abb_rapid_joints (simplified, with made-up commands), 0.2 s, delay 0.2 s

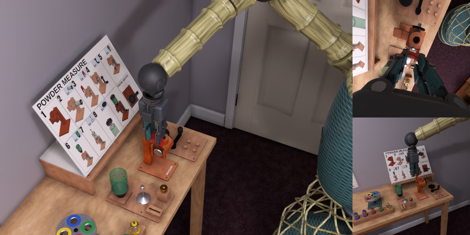R joints 131 -1 54 80 -40 -70 -20, 738 199 227, 0 1 -100, -98 20 0, 25. Torso joints 549. Base. Camera 414 1183 1320, 18 -69 -70, -97 -25 0
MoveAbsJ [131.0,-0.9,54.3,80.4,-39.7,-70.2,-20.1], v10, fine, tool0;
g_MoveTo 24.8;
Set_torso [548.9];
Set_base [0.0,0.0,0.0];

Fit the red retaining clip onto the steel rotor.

MoveAbsJ [131.3,-2.0,53.4,80.5,-40.3,-70.8,-19.7], v30, fine, tool0;
g_MoveTo 17.1;
Set_base [-0.2,0.0,0.0];
